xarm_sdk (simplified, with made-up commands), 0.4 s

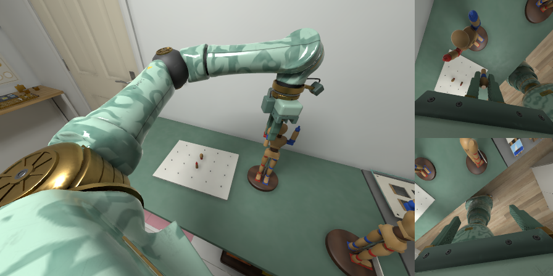R 379 -161 403, 0 0 -100, 0 -100 0, 110. L 501 193 313, -1 0 -100, -70 -72 1, 17. Base. Head 48 40. Camera 130 63 586, 51 57 -64, 74 -67 0
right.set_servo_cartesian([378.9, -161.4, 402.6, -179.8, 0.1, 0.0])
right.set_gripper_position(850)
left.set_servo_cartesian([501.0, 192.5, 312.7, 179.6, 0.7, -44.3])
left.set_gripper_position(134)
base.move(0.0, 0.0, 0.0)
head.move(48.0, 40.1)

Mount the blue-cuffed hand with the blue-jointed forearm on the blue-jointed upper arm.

right.set_servo_cartesian([378.7, -161.5, 402.6, -179.7, 0.1, 0.0])
left.set_servo_cartesian([578.0, 154.8, 383.1, 179.7, 0.4, -44.3])
left.set_gripper_position(0)
base.move(0.1, 0.0, 0.0)
